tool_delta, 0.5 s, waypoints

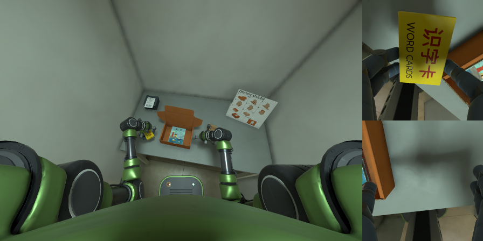R 164 826 312, 4 98 17, 98 0 -22, 126, tips 0 -75 146, 12 74 147, -12 74 147. L -240 835 361, -1 100 0, 84 0 54, 53, tips 0 35 145, 12 -36 147, -12 -36 147. Base. Head 0 60. Camera 1744, 0 87 50, 100 0 0

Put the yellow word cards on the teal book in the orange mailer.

R500500500500499500499t500500500m500500500 L443606499499500570485t500491498i500509499m500510499 B500501500
